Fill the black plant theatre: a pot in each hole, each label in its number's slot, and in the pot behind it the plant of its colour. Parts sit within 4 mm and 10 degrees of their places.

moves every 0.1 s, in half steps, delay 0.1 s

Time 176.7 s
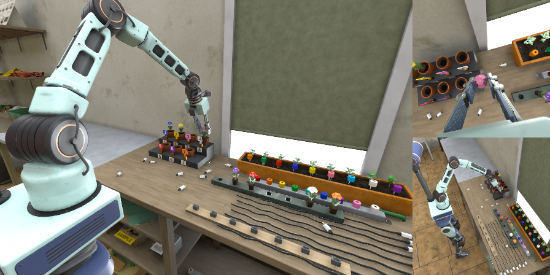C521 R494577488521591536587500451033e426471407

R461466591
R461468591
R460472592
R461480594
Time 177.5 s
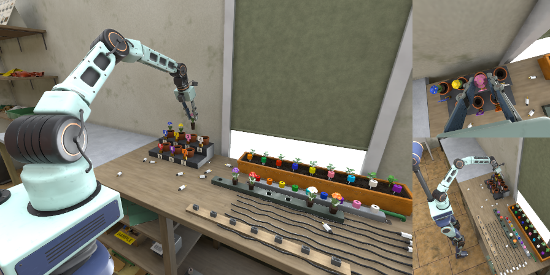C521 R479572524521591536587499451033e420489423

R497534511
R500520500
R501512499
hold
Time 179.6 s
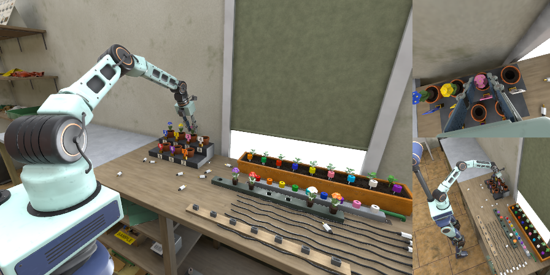C521 R478591527521591537587500451036e421499429

hold
hold
hold
R500492500
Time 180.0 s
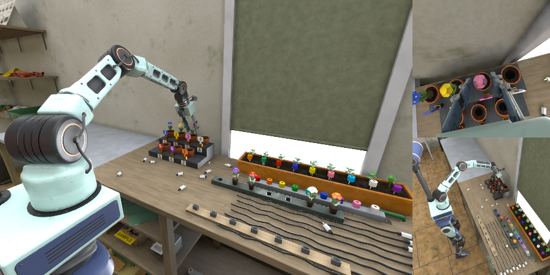C521 R478591527520591537587500451052e421499429

R500480500
R501460499
R503434494
R514416483500502500500
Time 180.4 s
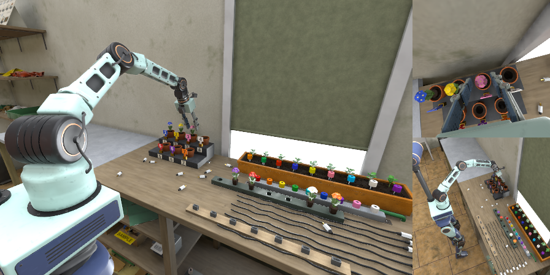C521 R479583526521591537587500451052e421495427

R531414466
R546430447500504500500e507450467
R559450434500504500500e510452465
R567468423500504500500
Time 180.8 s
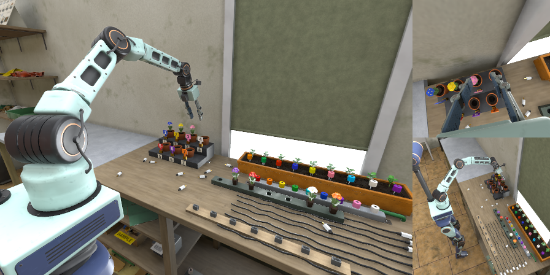C521 R488567516522590537586500449052e422485420

R574486419500506500500
R573498420
R573508420497504500500
R573514420497506500500
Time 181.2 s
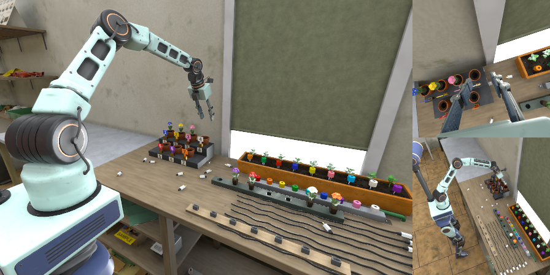C521 R502565500523590536584500446052e427478413

R571518419500506500500
R571520419500506500500e532488476
R571520422e532494481
R573522420499504499500
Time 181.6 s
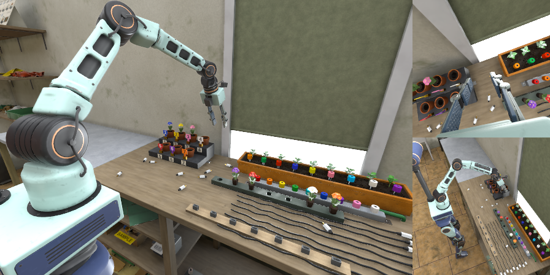C521 R520570480524591535582500443052e437474407

R574522419500506500500
R571520419500506500500
R569520422500506500500
R570522420499506499500
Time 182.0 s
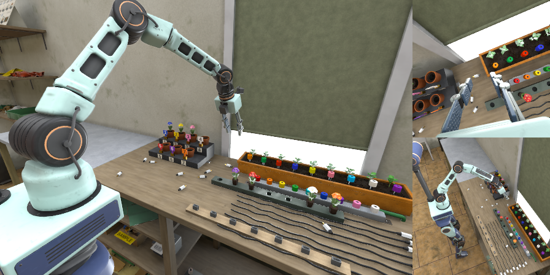C521 R536575462525591534579500439052e447474401

R573522420499504499500
R574522419500504500500
R571520422500506500500
R571520422500506500500e547520481
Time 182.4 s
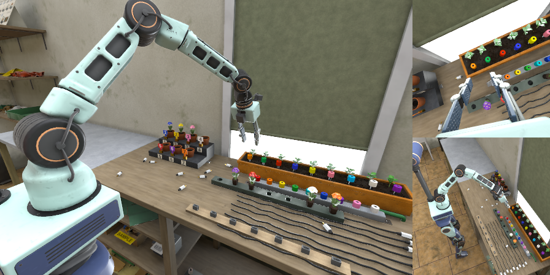C521 R552580444527591533577500436052e458476395

R570520423500504500500
R571522419500506500500
R573520417
R571520422500504497500
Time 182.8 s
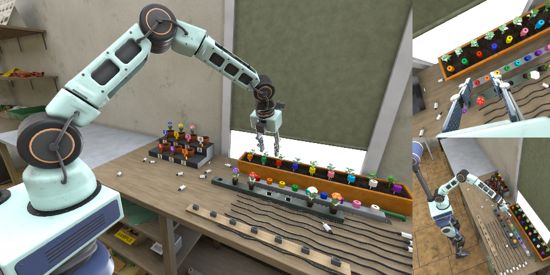C521 R565584428527591532575501434052e467480391

R573522420500506497500
R571522422500506500500
R573522420500506500500
R569524422e549550467
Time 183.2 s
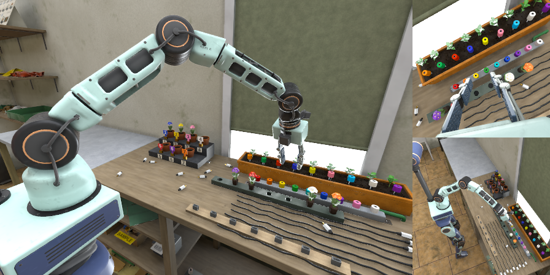C521 R583589408529591530572500431052e482491382

R564530426
R552534444500502497500
R531536466
R513528487
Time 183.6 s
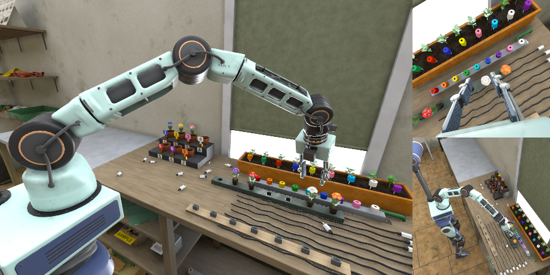C521 R594597396529591530571500430052e490501375

R504514499
R500506500
hold
hold
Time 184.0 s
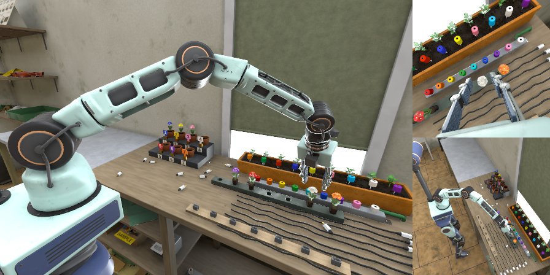C521 R594599395530591530571500430052e491503375

hold
hold
R500510500
R500524500
R500538500
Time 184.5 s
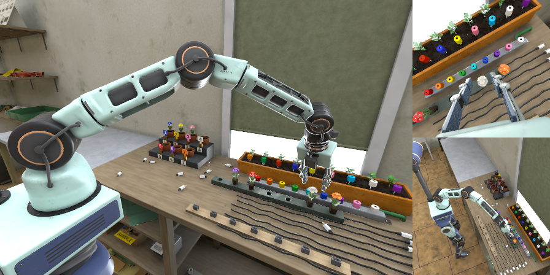C521 R594601396530591530571500430052e492504375

R500546500
R500540500
R500528500
R499516499
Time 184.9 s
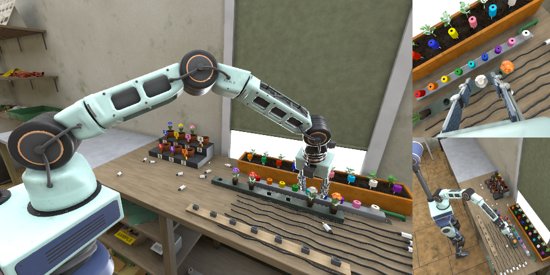C521 R594609396530591530571500430052e493508375

hold
R500500500
hold
R500500500500500500479
hold
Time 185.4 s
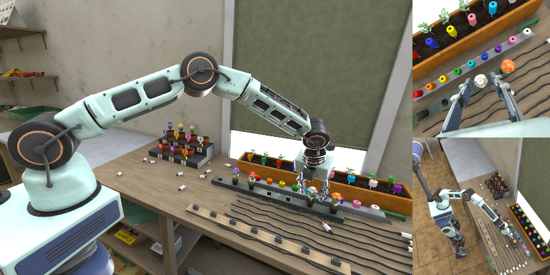C521 R594610396530590530571500430052e493508375

R500500500
hold
hold
hold
R500494500
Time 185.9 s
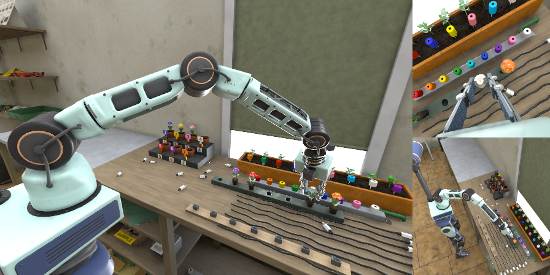C521 R594610396530590530571500430033e493508375

R500482500
R496466504
R490456510
R478452528
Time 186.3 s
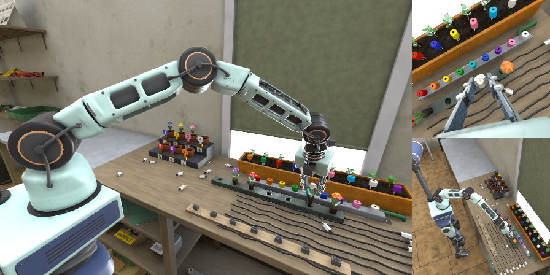C521 R593603397530590530571500430033e491504375

R457458553500498503500
R441466574499496501500e455452546
R434474581500496500500e449454548
R433480583500494500500
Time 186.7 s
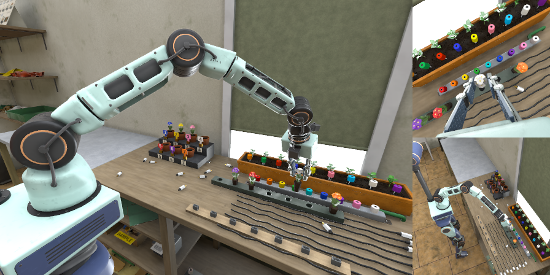C521 R582596411529590531573500431033e482493384

R431482581499494501500
R431482581499494501500
R433482583501494501500
R431482584501494501500
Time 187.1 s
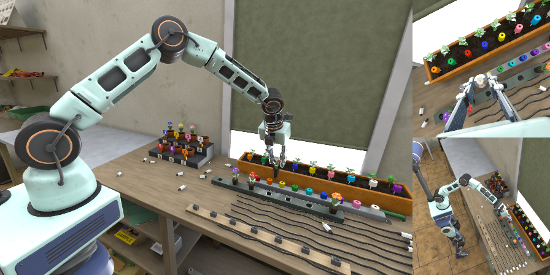C521 R567592429528590532576500435033e471485391

R431482584499494501500
R431482584499494501500
R433482580501494501500e452486534
R431482581501494501500e452488534
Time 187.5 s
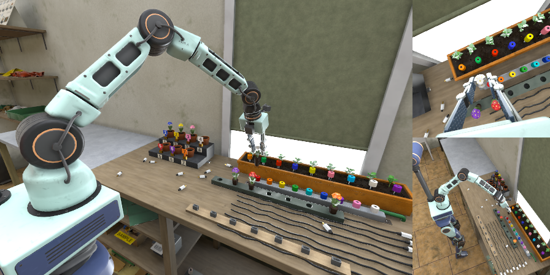C521 R552588448526591533579500438033e461481399

R433480583500494500500
R431482584500492500500
R434484581500494500500
R433482583501494501500
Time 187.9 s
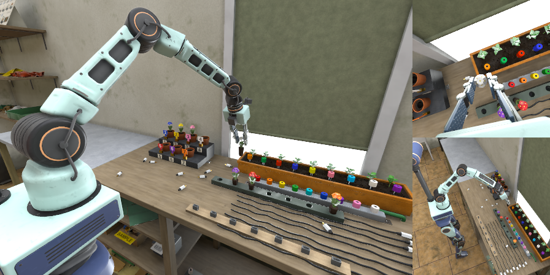C521 R537584466525591534581500442033e450479405

R433482583500494500500
R433480583500494500500
R433482583500494500500
R431482584501494501500e456514533
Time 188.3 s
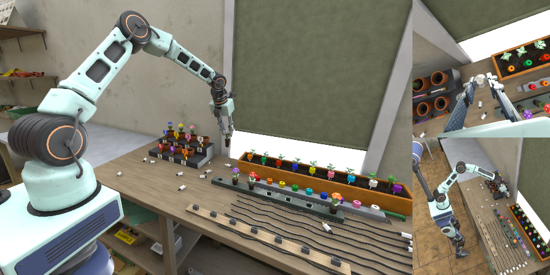C521 R524580482523591535584500445033e444480409

R434482581501494501500e459518533
R431482584500494500500e463520529
R431484581500494500500
R434486581
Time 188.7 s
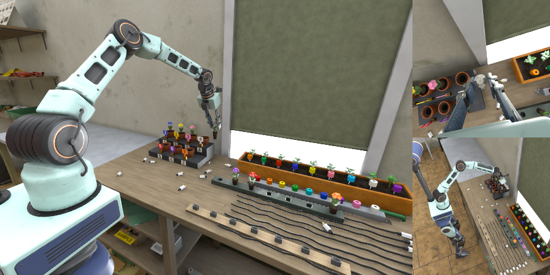C521 R507575503521591536586500449033e433485418

R441494574500496500500
R452506557
R475520531
R490522513
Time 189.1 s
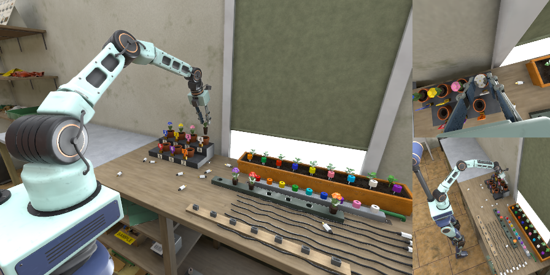C521 R497577515521591536587500451033e429491423

R497514506
R499506501
hold
R501500499
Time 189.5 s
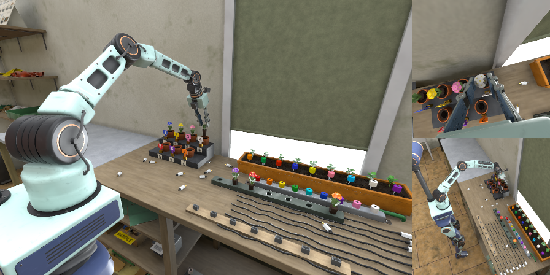C521 R496579516521591537587500451033e429491424

hold
hold
R503508500
R504518499
R503526500
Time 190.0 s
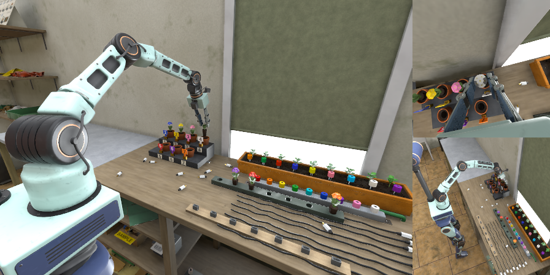C521 R497580516521591537587500451033e430492424

R500530500
R500530500
R500530500
R499528499
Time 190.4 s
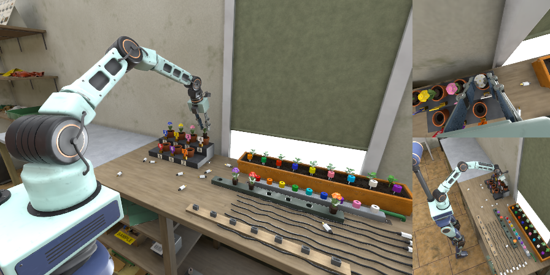C521 R497586516521591537587500451033e431494425

R499526499
R500514500
R501506501
R500506500
